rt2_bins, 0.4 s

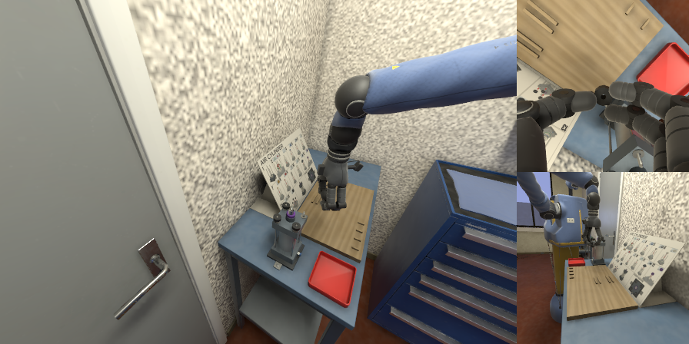R 657 -119 174, 2 -1 -100, -97 -24 -2, 11, tips 0 -19 159, 15 16 161, -15 13 160. Base. Camera 143 13 618, 81 17 -56, 20 -98 0

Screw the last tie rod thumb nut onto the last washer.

0 78 168 162 127 129 192 255 128 128 128 128 128 128 128 128 128 128 128 128
